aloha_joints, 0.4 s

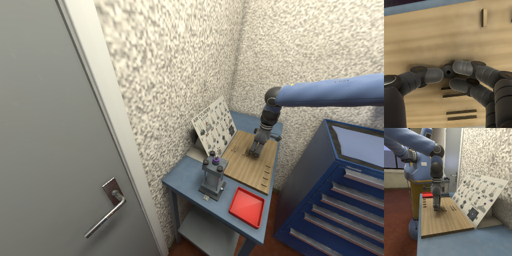R joints 112 35 -124 97 -66 14 3, 816 -246 37, 1 0 -100, -84 54 -1, 11, tips 0 -19 159, 15 16 161, -15 13 160. Torso joints 634. Base. Camera 145 12 619, 81 17 -56, 20 -98 0
[1.957, 0.605, -2.172, 1.700, -1.156, 0.246, 0.057, 0.07, 0.000, -0.019, 0.159, 0.015, 0.016, 0.161, -0.015, 0.013, 0.160, 0.634, 0.000, 0.000, 0.000]

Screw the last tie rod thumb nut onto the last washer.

[2.032, 0.605, -2.144, 1.815, -1.188, 0.280, -0.055, 0.00, 0.000, -0.012, 0.156, 0.015, 0.009, 0.157, -0.015, 0.011, 0.159, 0.634, 0.000, 0.000, 0.000]
